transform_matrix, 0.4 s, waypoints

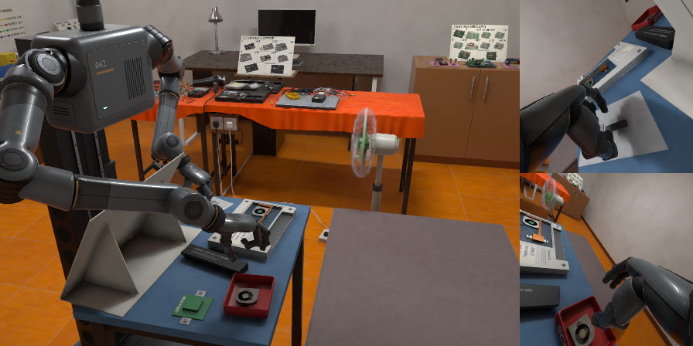R 551 -91 909, 13 16 -98, 59 78 21, 59, tips 17 9 124, 27 84 125, 6 85 125, -13 40 67. L 198 210 814, 5 1 -100, -99 -9 -5, 19, tips 17 -21 107, 26 -71 109, 6 -43 75, -13 -40 67. Base. Camera 1025 -910 1558, -42 80 -42, 89 46 -2
right matrix: -0.796 0.591 0.130 0.551 0.605 0.780 0.161 -0.091 -0.007 0.207 -0.978 0.909; gripper: 0.059; thumb: 0.017 0.009 0.124; index: 0.027 0.084 0.125; middle: 0.006 0.085 0.125; ring: -0.013 0.040 0.067
left matrix: 0.088 -0.995 0.052 0.198 -0.996 -0.087 0.015 0.210 -0.010 -0.054 -0.999 0.814; gripper: 0.019; thumb: 0.017 -0.021 0.107; index: 0.026 -0.071 0.109; middle: 0.006 -0.043 0.075; ring: -0.013 -0.040 0.067
base: 0.000 0.000 0.000

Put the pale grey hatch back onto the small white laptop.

right gripper: 0.060; thumb: 0.017 0.010 0.124
left matrix: 0.036 -0.997 0.061 0.202 -0.999 -0.035 0.009 0.211 -0.007 -0.062 -0.998 0.788; gripper: 0.011; thumb: 0.017 -0.026 0.107; index: 0.025 -0.063 0.109; middle: 0.006 -0.044 0.075
